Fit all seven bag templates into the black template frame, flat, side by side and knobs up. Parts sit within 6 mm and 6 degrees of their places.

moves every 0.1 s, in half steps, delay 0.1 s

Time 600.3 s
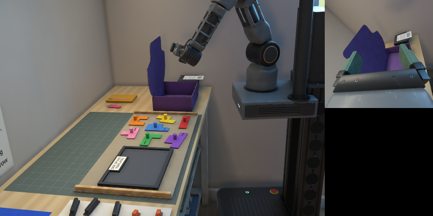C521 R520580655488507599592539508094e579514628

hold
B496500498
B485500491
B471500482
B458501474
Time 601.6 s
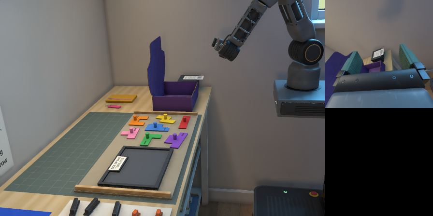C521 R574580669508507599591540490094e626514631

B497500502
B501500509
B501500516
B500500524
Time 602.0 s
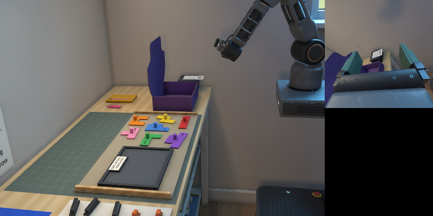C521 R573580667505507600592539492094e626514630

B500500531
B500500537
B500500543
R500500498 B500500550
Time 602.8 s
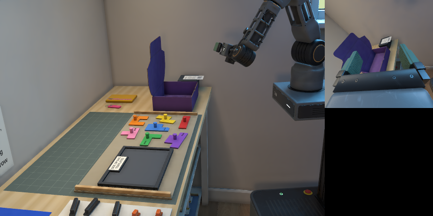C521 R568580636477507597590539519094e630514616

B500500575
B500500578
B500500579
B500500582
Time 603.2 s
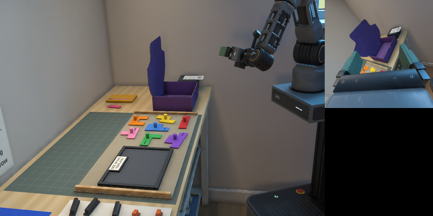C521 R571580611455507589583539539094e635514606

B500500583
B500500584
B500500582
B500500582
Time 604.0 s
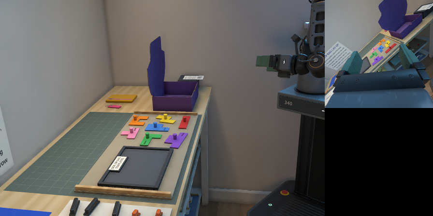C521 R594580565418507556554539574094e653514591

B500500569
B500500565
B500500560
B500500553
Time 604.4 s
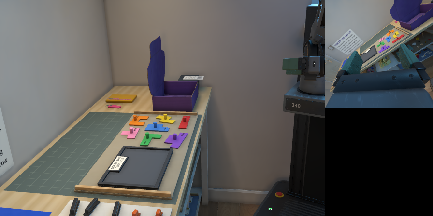C521 R609580550408507539538539583094e662514588

B500500547
B500500541
B500500535
B500500528
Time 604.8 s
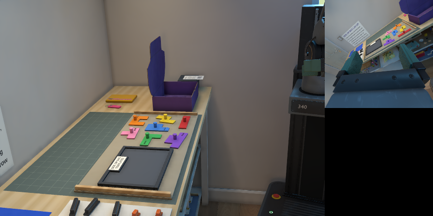C521 R621580543404507527527539588094e668514587

R498500500 B500500521
B500500513
R498500500
B504500496
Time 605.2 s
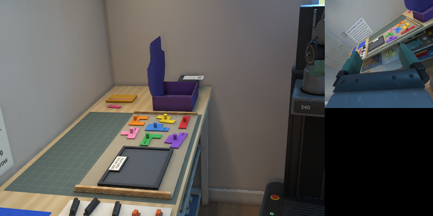C521 R625580541403507522523539589094e670514587

B513500484
B524500470
R495502497 B533499457
B542498447
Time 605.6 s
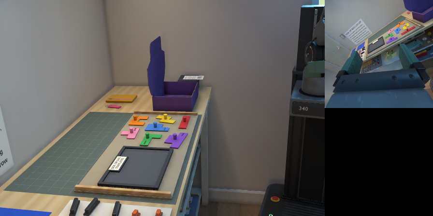C521 R614580536405507530530539587094e662514579

B549498440
R498500498 B555497434
B560496427
B563496424
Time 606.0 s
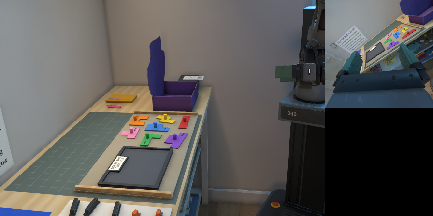C521 R584579529413507548547539579094e640514561

B563496426
B561496427
B557496431
B552496437
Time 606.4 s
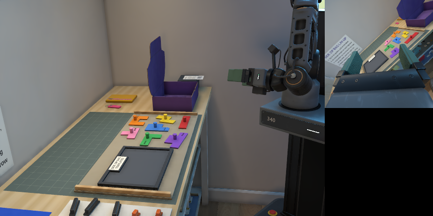C521 R550580528426507566563539567094e612514547

B547497445
B538498457
B528499469
B518499479
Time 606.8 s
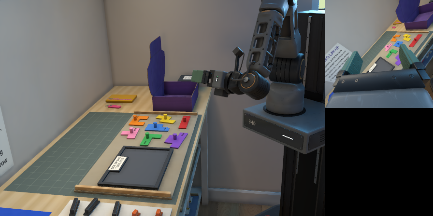C521 R528580531436507576572539557094e593514541

B508499491
R504498499
hold
hold
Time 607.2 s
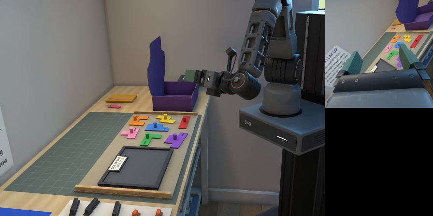C521 R527579532437507577573539556094e591514540

hold
hold
B500500500
R500506500
R500518500e500518500
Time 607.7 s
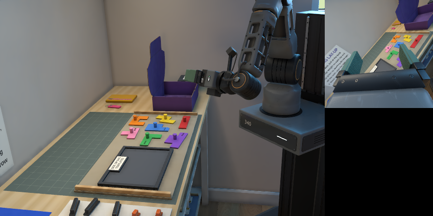C521 R526580531437507577573539556094e590514540

R500530500e502532502
R500540500e500540500
R500548500e497542494
R500550500e497544494
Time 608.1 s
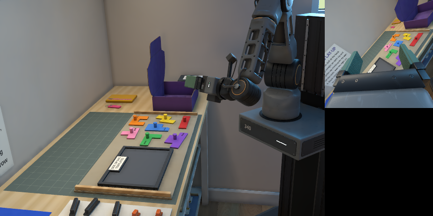C521 R527587532437507577573539556094e590523539

R500542500e500542498
R500538500e500540500
R500540500e500540500
R500540500e500540500
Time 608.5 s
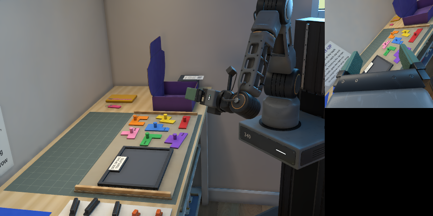C521 R526597531437507577573539556094e590532539

R500536500e500538502
R500536500e500538502
R500538500e500540502
R500540500e500542502
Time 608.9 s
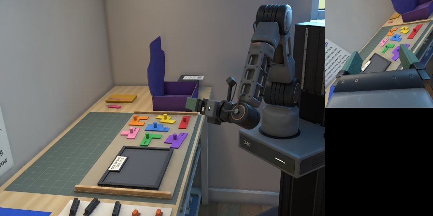C521 R527606531437507577573539556094e590540539

R500540500e500542500
R498542500e500542500
R498540500e500540502
R500530500e505536507
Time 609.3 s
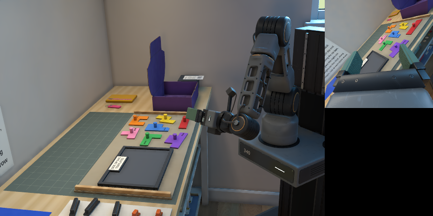C521 R526615531437507577573539556094e590550539

R500518500e505524507
R500506500
hold
hold
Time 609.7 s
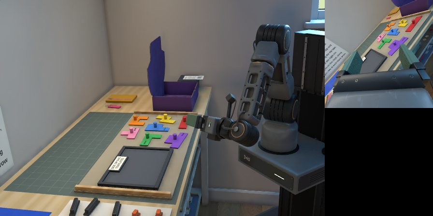C521 R526618531437507577573540556094e591553540

hold
hold
R496502511495506497492
R490504522492514491484
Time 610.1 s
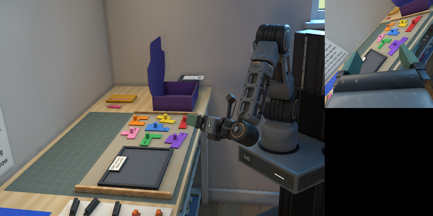C521 R526618532438509578574539554094e590553541

R484506533488522488500
R481508540483526487481
R480508544479528487500
R480508544479528487492
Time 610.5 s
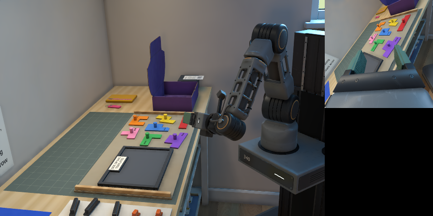C521 R522619541455524586586537535071e588552544

R479508542478528490500
R479508540478528492492
R479508540478528492500
R479508540478528492493
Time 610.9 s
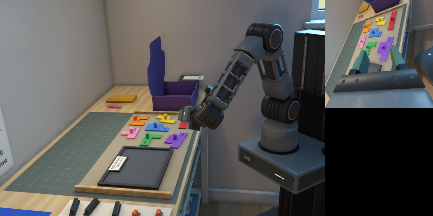C521 R517621550476541588594534509056e584552548

R479508540477530494500
R479508540477528496492
R478508538477528498500
R478508538476528500493
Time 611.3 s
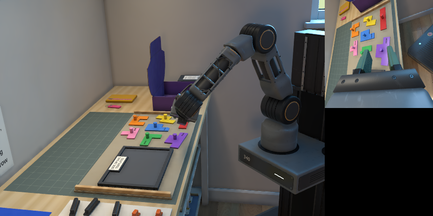C521 R513623559497557582594530482041e579553552

R476508539476528502500
R476506539476528502500
R476508539476528504500
R476508539479528506500
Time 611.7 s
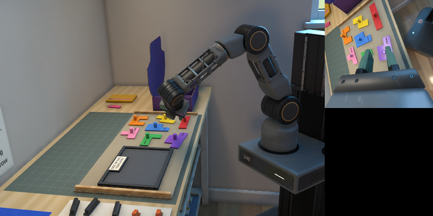C521 R508625567512571569587526457033e574555556

R476508537479530508500
R476508535477528508500
R476508537477528510500
R474506537480528512500
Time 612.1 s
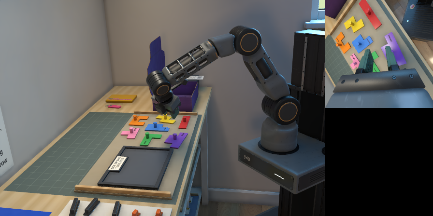C521 R502626575521583552573522435033e570556561

R474506537480528512500
R474508535480528514500
R474508537482528515500
R472508538483528517500
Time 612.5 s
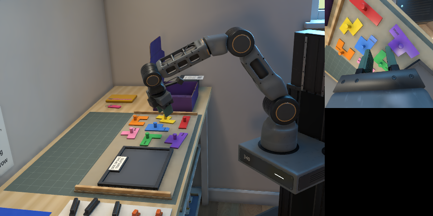C521 R496628584521592534555517418033e566558567

R472508536485528517500
R472508536485528517500
R470508538485528519500
R470508538487528521500
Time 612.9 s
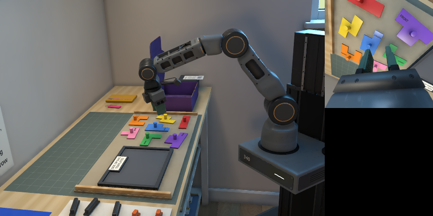C521 R490630592514597519534513407033e564560573

R470508538490528522500
R470508538490528522500
R470508538492528522500
R468508538494528523500
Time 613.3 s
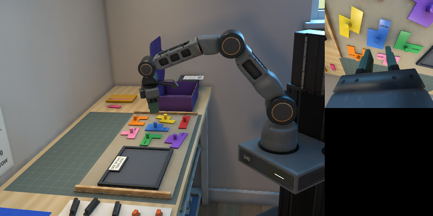C521 R483631600501600509511509401033e562562578

R468510538494528523500
R468510538494528523500
R469510540496528525500
R469508540500528524500
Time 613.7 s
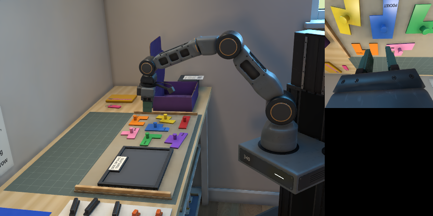C521 R476633609485599507488505401033e562563582

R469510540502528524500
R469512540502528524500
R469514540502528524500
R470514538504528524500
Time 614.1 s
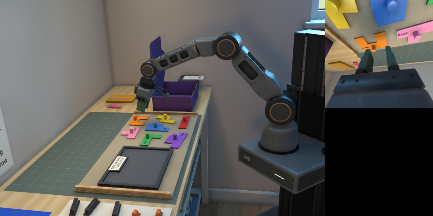C521 R469636618469594513466502406033e560565585

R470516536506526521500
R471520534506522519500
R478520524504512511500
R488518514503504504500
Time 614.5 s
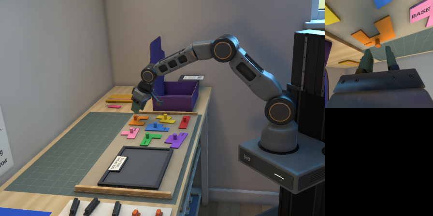C521 R463640625460589522452500412033e558568586

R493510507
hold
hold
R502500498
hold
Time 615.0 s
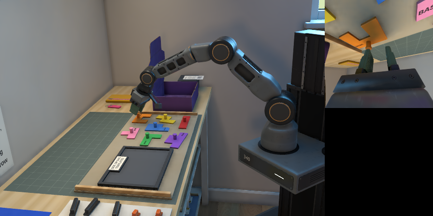C521 R462641626460589522451500413033e557569587

hold
hold
R504502513500502500500
R509504525500504500500
R512506530
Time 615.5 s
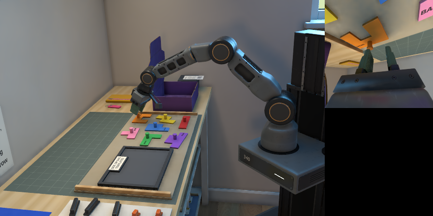C521 R463642628460589523450500413033e557569588

R511504526500502500500
R507502517
R501502506500502500500
R500500500
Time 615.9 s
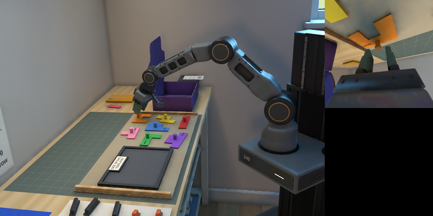C521 R465643632461589523449500414033e557569589

hold
hold
hold
R496508503
R493516505
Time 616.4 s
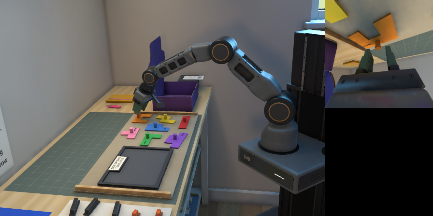C521 R465643632461589523449500414033e557570590

R489524506
R489526506500500500477
R491522506
R495514505
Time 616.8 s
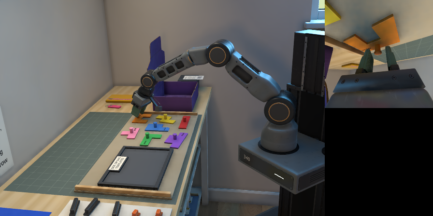C521 R462648634461589523449500414033e554573591

hold
R500502500
R500502500500500500476
hold
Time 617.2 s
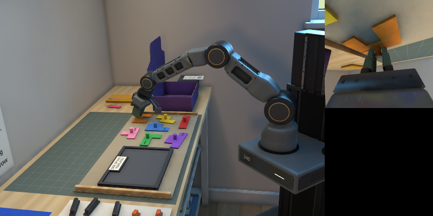C521 R462649634461589523449500414016e554574591

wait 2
R500486498
R501472492500498500500
R502456465500488500500
R502450435500478500500
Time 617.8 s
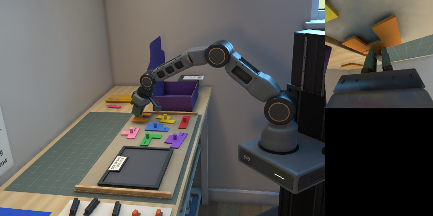C521 R462645632460589523450500413016e556571589

R504458410500472500500
R508474397500468500500
R507486393500466500500
R506492389500466500500
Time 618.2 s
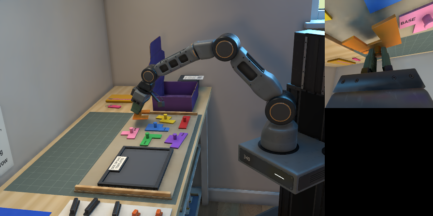C521 R463637612456589514471500404016e561563581

R507496391498466498500
R509498391498464498500
R509500391500464500500
R509500391500466500500
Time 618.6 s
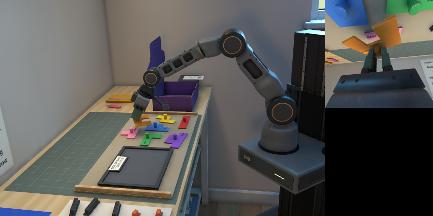C521 R465637588454589502497500400016e565559574

R509500391500466500500
R509500391498464500500
R509498391498466500500
R509500393500466498500
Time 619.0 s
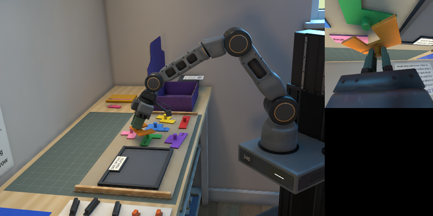C521 R467637564455589490523500403016e566558567

R509500391500466498500
R509500393500466500500
R509500393498466500500
R511500390498464500500
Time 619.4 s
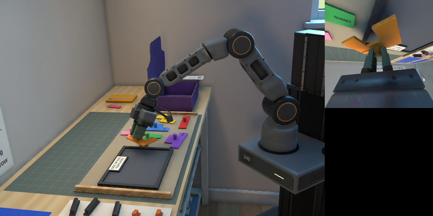C521 R469637539460589479548501412016e565559560

R509502393500466500500
R509500391500466500500
R511504392500466500500
R511508394498466500500
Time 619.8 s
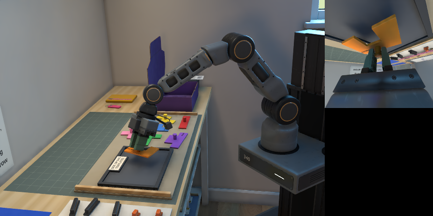C521 R471637515467589469569501427016e563563552

R510514397498466500500
R508518409500470500500
R508522430500478500500
R506524454498486500500
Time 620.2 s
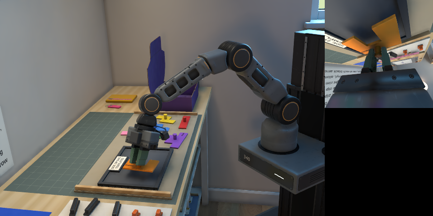C521 R474640494475589462584501446016e558569544

R502520479498492500500
R501516492
hold
hold
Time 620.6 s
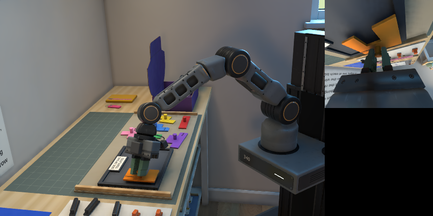C521 R474645489477589460587500450016e557571543

hold
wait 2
R498502500
R496502501
R496504501
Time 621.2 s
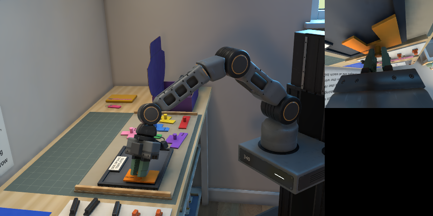C521 R474645489477589460587500450016e557571543

R500506500
R500508500
R500508500
R500508498
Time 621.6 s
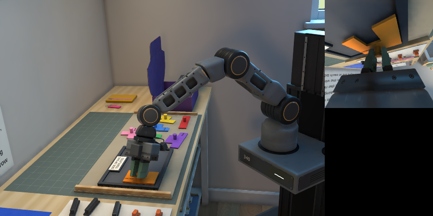C521 R474646489477589460587500450016e556572542

R502506498
R502504498
hold
hold
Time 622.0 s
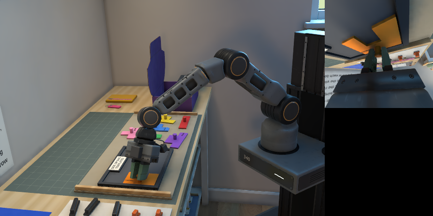C521 R474647489477589460587501450016e556572542

R500502500500500500510
hold
hold
hold
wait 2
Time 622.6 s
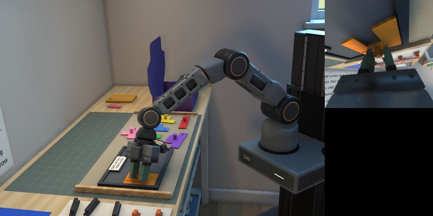C521 R474648489477589460587501450026e556572542

R500498500
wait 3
R500486500
R499472504500502500500
R496456525500510500500
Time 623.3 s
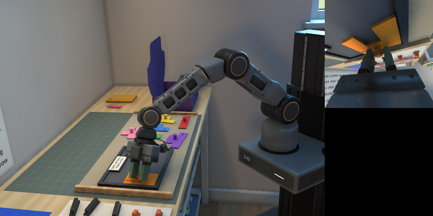C521 R474645489477589460587500450026e557571543

R493452550500520500507
R492466568500530500500
R490488579500534500500
R489498583500534500500
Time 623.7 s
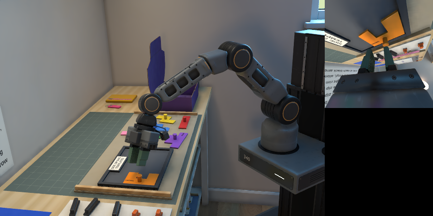C521 R472638501470589465576500436033e561565549

R489500585500536500500
R491500583500536500500
R491500583500536500500
R489500585502536500500
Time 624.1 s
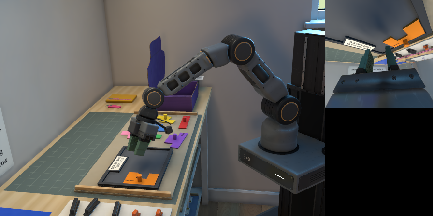C521 R470638519462589474557500418033e564561555

R489500585502536500500
R491500583500536500500
R491500583500536500500
R491500583502534500500
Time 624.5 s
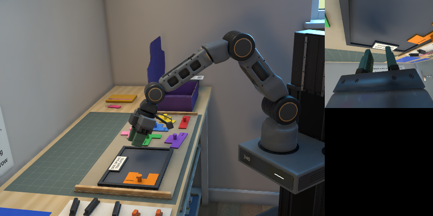C521 R468637538456589485532500405033e565559560

R491500585502534500500
R491500585500536500500
R491500585500536500500
R491502585500536500500
